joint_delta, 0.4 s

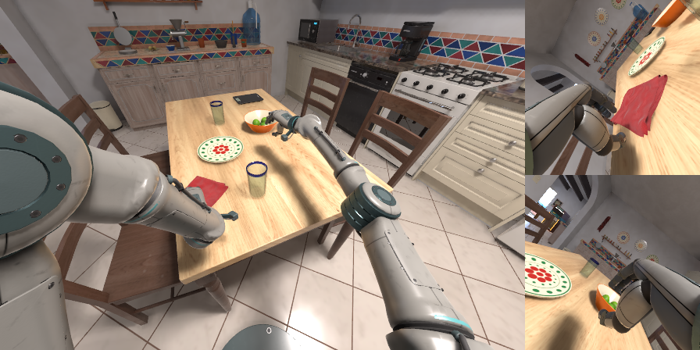R joints 85 13 109 29 -55 -31 -38, 851 -68 157, 52 35 -78, 65 42 63, 45, tips 15 18 122, 21 77 123, 4 77 123, -13 78 119, -28 80 107. L joints 157 -8 15 135 43 61 -47, 506 213 59, 34 36 -87, -83 -33 -46, 40, tips 15 -21 122, 21 -75 123, 4 -75 123, -12 -76 120, -27 -77 107. Torso joints 653. Camera 132 -4 544, 73 -3 -69, -4 -100 0

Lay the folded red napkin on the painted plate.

R500499500499500500499499t500500500m500499500l500500500 L391443548459526744494501t500500500i500501500m500499500r500500500
